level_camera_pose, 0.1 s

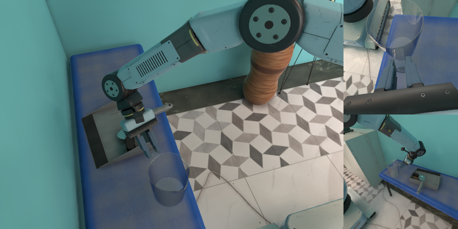R -61 746 453, 38 74 -55, -82 0 -57, 22. Camera 1342, 0 78 62, 100 0 0
R485687363538574445418500443022

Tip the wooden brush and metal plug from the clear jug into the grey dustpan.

R485690363538574445418500443001
